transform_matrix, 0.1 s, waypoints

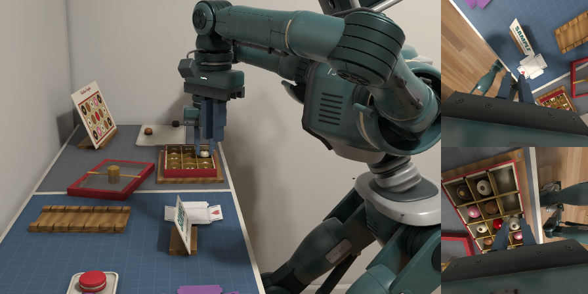R 347 -228 47, 0 -1 -100, -99 14 0, 25. L 410 163 205, -1 1 -100, 54 -84 -1, 16. Base. Camera 612 1070 467, -22 -93 -30, -97 23 2
right matrix: -0.142 -0.990 0.000 0.347 -0.990 0.142 -0.014 -0.228 0.014 -0.002 -1.000 0.047; gripper: 0.025
left matrix: 0.840 0.542 -0.006 0.410 0.542 -0.840 0.007 0.163 -0.001 -0.009 -1.000 0.205; gripper: 0.016
base: 0.000 0.000 0.000

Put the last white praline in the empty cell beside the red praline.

right matrix: -0.142 -0.990 -0.014 0.347 -0.990 0.142 -0.008 -0.229 0.010 0.013 -1.000 0.044; gripper: 0.024
left matrix: 0.840 0.543 0.003 0.409 0.543 -0.840 0.007 0.163 0.007 -0.005 -1.000 0.205
base: 0.000 0.000 -0.001
